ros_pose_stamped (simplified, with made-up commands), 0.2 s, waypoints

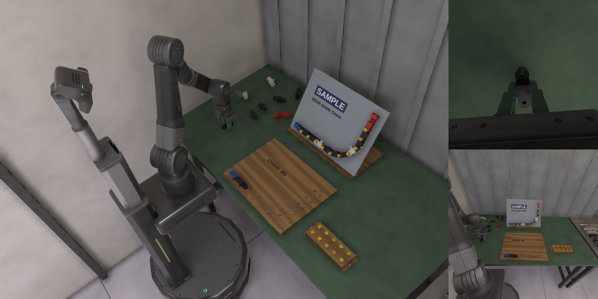R 408 101 60, 0 1 -100, 2 -100 -1, 21. Base. Camera -204 -1047 1393, 29 59 -76, 80 -59 -15
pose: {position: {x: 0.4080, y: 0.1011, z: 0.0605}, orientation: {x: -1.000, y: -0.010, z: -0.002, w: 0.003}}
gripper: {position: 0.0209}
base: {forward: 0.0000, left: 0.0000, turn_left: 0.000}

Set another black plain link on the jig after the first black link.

pose: {position: {x: 0.3912, y: 0.0647, z: 0.0738}, orientation: {x: -0.997, y: 0.076, z: -0.001, w: 0.003}}
gripper: {position: 0.0119}
